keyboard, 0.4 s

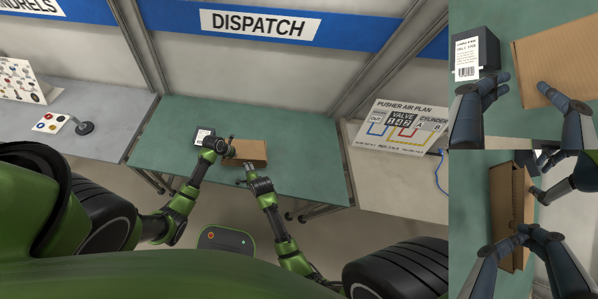R 117 802 370, -17 42 89, -8 -91 42, 0, tips 0 0 141, 12 -1 144, -12 -3 143. L 7 804 465, -5 85 52, 90 27 -34, 43, tips 0 31 143, 12 -28 145, -12 -30 145. Base. Camera 1778, 0 86 50, 100 0 0

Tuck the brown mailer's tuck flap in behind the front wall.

L> a1 r5 s2 i2 q5 l13 z30 index 0 -4 1 middle 0 -3 1
